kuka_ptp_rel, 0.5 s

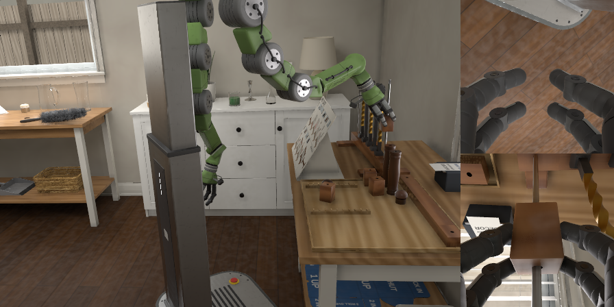R joints -9 24 15 64 133 92 99, 702 -175 991, 48 -24 -85, 45 89 0, 35, tips 18 -26 145, 18 26 145, -18 26 145, -18 -26 146. L joints 49 -15 1 56 144 68 144, 75 288 606, -36 -2 -93, -88 -33 34, 20, tips 18 18 146, 18 -18 146, -18 -18 146, -18 18 146. Torso joints 842. Base. Camera -497 -1349 1402, 39 87 -31, 91 -42 -5

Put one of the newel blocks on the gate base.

R: PTP_REL {A1 0.05, A2 5.26, A3 -10.45, A4 -11.44, A5 5.00, A6 -19.69, A7 13.33}
R: GRIP(20.4)
